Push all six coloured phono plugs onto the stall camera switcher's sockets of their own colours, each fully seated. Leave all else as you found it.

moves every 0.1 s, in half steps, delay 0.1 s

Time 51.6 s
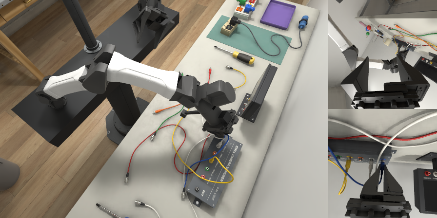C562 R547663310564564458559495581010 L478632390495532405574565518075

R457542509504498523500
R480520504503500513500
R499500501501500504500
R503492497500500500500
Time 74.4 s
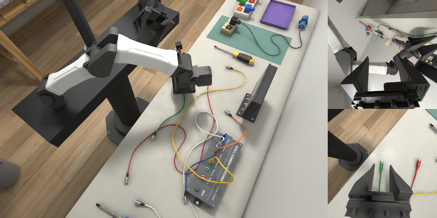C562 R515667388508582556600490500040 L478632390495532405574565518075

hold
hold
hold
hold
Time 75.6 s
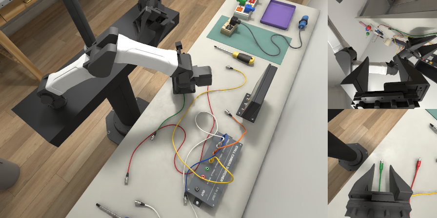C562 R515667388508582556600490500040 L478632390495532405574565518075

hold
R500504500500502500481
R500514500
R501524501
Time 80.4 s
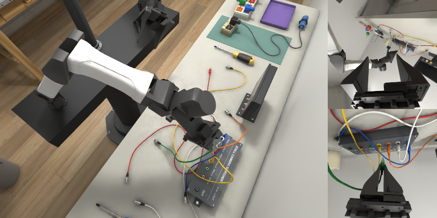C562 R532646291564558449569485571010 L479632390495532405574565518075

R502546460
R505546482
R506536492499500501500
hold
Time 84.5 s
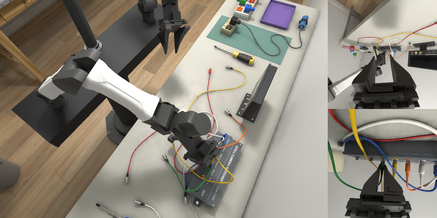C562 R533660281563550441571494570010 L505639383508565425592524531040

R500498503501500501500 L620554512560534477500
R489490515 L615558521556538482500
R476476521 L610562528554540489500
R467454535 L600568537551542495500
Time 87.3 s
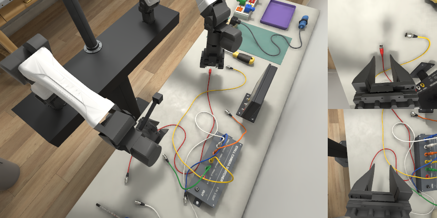C562 R495652312538587531573493432040 L546669393501598480599496487040

R499502501
hold
hold
L499516499500502500481
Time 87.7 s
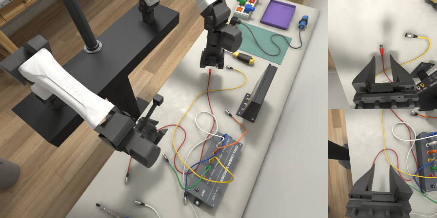C562 R494652313537587533571496430040 L546669393501598480599496487040

L498532494501504499500
L498540494
L499538493
L499532496
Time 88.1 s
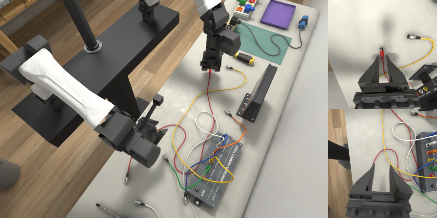C562 R494652313537587533571496430040 L546673392501598481599496485021

L501526499
L500516500
hold
L500508500500500500479
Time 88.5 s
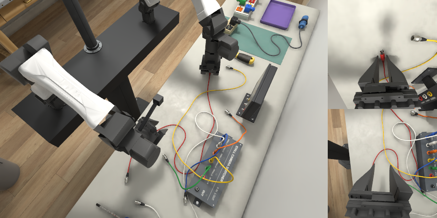C562 R494652313537587533571496430040 L546678391501598481599496485021

hold
hold
hold
hold
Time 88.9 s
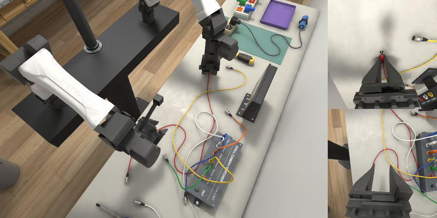C562 R494652313537587533571496430040 L545678392501598481599496485010

hold
hold
hold
hold
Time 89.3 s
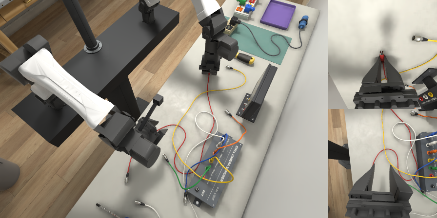C562 R494652313537587533571496430040 L545678392501598481599496485010

hold
hold
hold
hold
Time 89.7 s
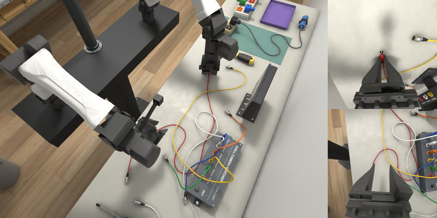C562 R494652313537587533571496430040 L545678392501598481599496485010

hold
hold
hold
L503492497
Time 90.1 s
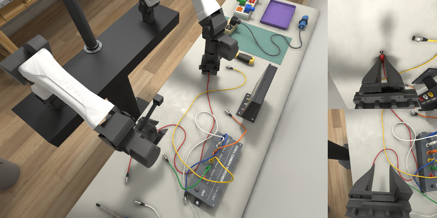C562 R494652313537587533571496430040 L545678392501598481599496485010

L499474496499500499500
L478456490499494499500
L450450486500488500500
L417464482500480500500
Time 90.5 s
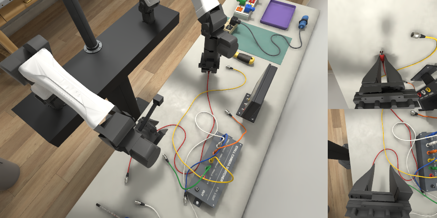C562 R494652313537587533571496430040 L543672390502598480599496487010

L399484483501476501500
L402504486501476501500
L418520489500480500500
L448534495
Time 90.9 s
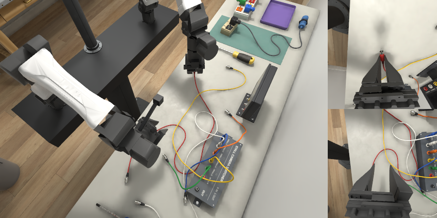C562 R494652313537587533571496430040 L525670387503598481600497501010

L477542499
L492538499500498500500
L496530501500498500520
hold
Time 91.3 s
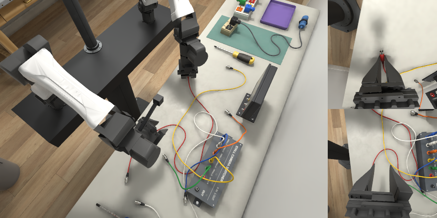C562 R494652313537587533571496430040 L520677387504598481600497505010

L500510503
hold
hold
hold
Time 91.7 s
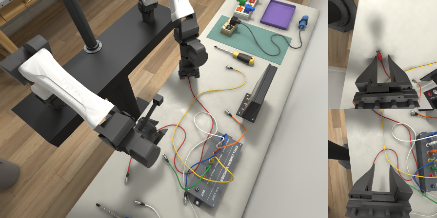C562 R494652313537587533571496430040 L522677387507598481600494505030

hold
R516500515501494499500 L490506504
R533500535501486499500 L490498504
R555498556500478497500 L490482504
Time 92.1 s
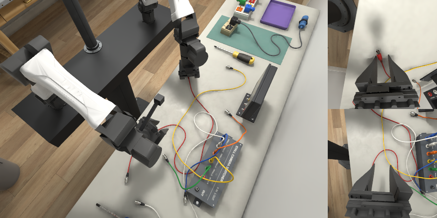C562 R496652314537587534573496431040 L522677387507598481600494505030

R568498576502470496500 L493462507501498504500
R576500601502464496500 L502434514497490503500
R574502616502460496500 L512416529496478501500
R566506629502458496500 L521412557493460501500
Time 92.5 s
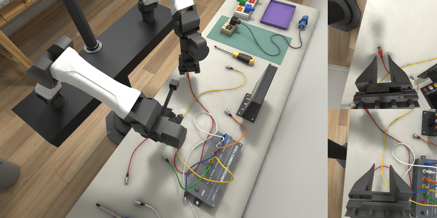C562 R509652330532585541585494447040 L522669389506598481599496509030

R557510634503458495500 L525420579490444501500
R544512637503460497500 L523428592487434501500
R534512641503462497500 L521436593486432499500
R520514643503462497500 L516448590486436499500
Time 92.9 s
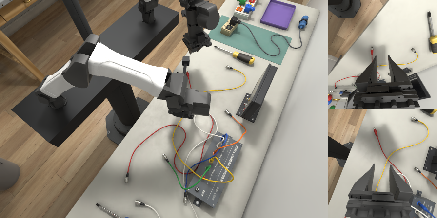C562 R520653355523584550595491471040 L527654403514596477590498544030

R510518644504462496500 L511460581489444499500
R500522633503466497500 L503470567492454499500
R496528619503470497500 L500478554492462499500
R496542583501480499500 L498486540494472500500
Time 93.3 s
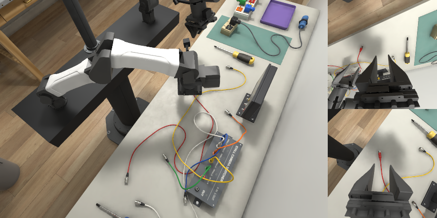C562 R522657381513582556599488494040 L529646418523595477569501572030

R497554551501488501500 L497490527497482500500
R498550525 L498494513497490500500
R498534513
R500516506
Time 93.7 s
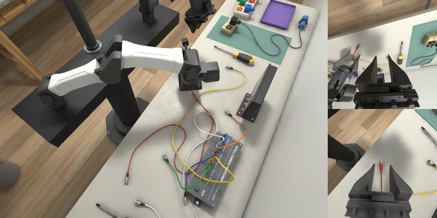C562 R522665390509582557599489501040 L528645422526594477561503579030

hold
L499500501
hold
R500506500500500500483
R501516501
R501528501
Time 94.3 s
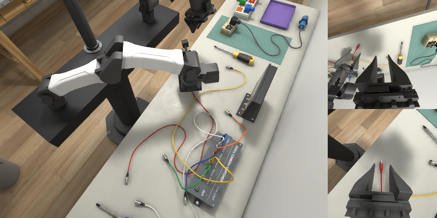C562 R522667390509582557599489501029 L528644422526594477561503579030

R503534495
R503534495
R502530496
R501522499
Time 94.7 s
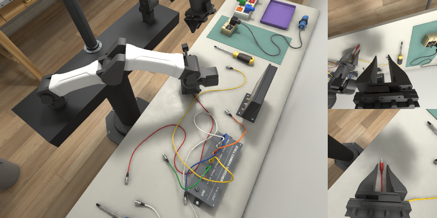C562 R522672390509582557599489501023 L528645422526594477561503580030

hold
R501508499500500500477
hold
hold
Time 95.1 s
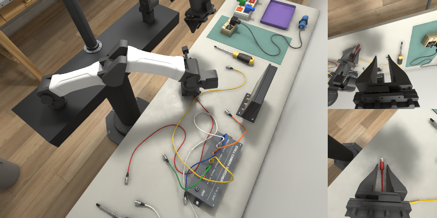C562 R522674390508581557599489501021 L528645422526594477561503579030

hold
hold
hold
hold
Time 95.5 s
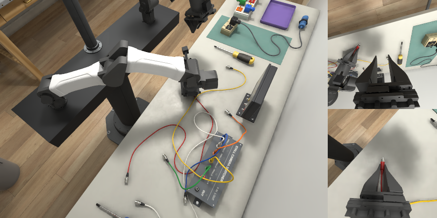C562 R522674390508581558599490501010 L528645422526594477561503579030

hold
hold
hold
hold
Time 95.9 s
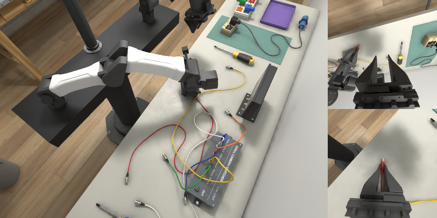C562 R522674390508581558599490501010 L528645422526594477561503580030

hold
hold
hold
hold
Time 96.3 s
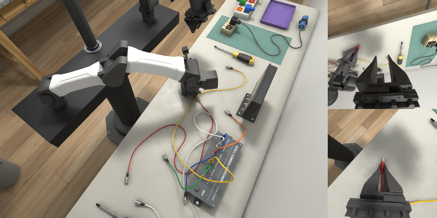C562 R522674390508581558599490501010 L528645422526594477561503580030

hold
R506488498
R506466495497500497500
R508442482492498491500
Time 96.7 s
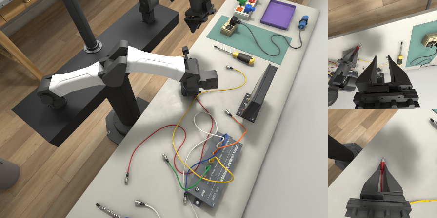C562 R522673390508581558599489501010 L528645422526594477561503580030

R514424464487496482500
R525430432475492466500
R534452403464488457500
R541466381455484452500
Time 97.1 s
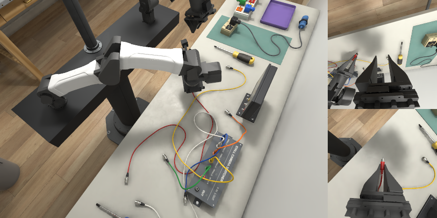C562 R525662383516584551598478505010 L528645422526594477561503580030

R540470371450484453500
R536470366447486456500
R532468365446488460500
R530468362444490464500
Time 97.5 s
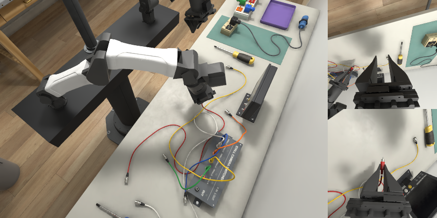C562 R532656360539588527586455525010 L528645422526594477561503580030

R524468358442492468500
R515472354444496472500
R508476352442498477500
R499480351442500482500
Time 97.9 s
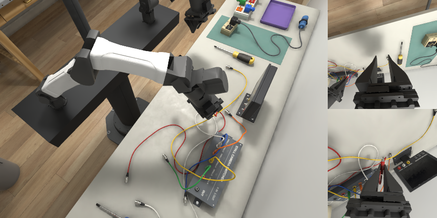C562 R536651334556583498574452547010 L528645422526594477561503580030

R490480356440502486500
R480478357441504491500
R472476357444508494500
R462474363445510498500
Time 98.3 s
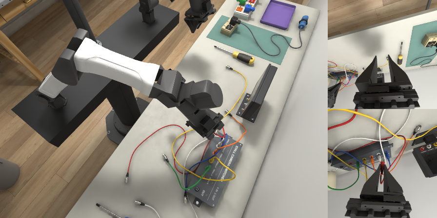C562 R534647306563570467570466563010 L528645422526594477561503580030

R457478370448512501500
R464498393459510502500
R480524417472508501500
R495540446484506500500
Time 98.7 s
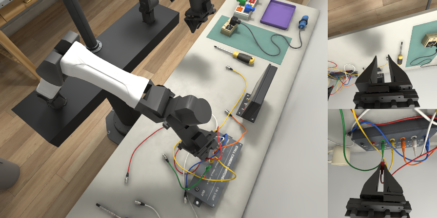C562 R527645282560556443574488566010 L528645422526594477561503580030

R506548468492504499500
R507544483
R506534492
hold
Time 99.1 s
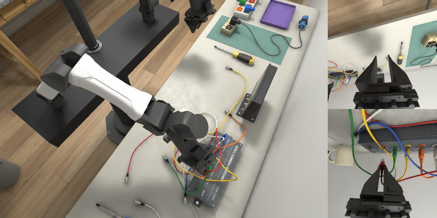C562 R527653275558551437576493564010 L528645422526594477561503579030

R501510499
hold
hold
hold
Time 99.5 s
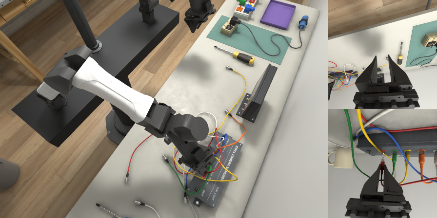C562 R528655275558551437576493564010 L528645422526594477561503580030

hold
hold
hold
R499506496
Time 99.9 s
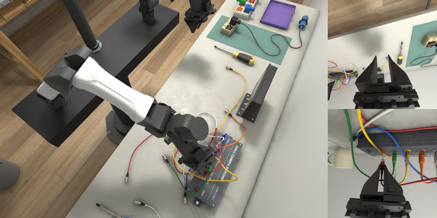C562 R528655275558551437576493564010 L528645422526594477561503580030

R499512496500500503500
R500514497
R499514499
R494522502501500504500
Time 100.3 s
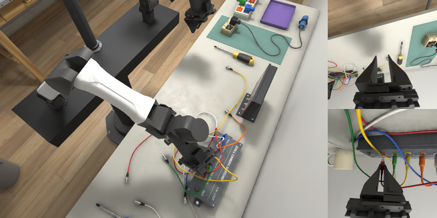C562 R528657274558552437576493565010 L528645422526594477561503580030

R490530504502498509500
R490530504
R488524505505500509500
hold
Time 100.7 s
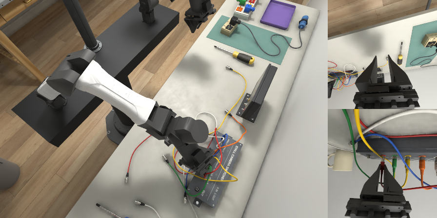C562 R528659274558552437576494565010 L528645422526594477561503580030

hold
R471550515509498522500
R452576524515496532500
R434594531519496539500
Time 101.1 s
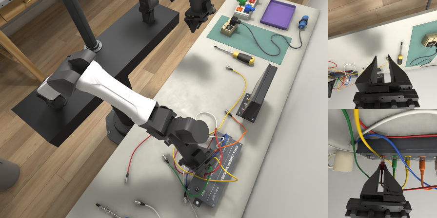C562 R528660274557553438576494565010 L528645422526594477561503580030

R422610542521494548500
R409622548522494552500
R396634555525492558500
R386638555530494564500
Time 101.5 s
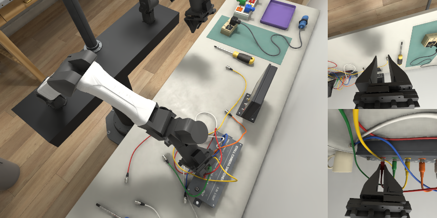C562 R527663276558554439575494566010 L528645422526594477561503580030

R380638555534494571500
R377638561538494573500
R373640567539492575500
R371642572
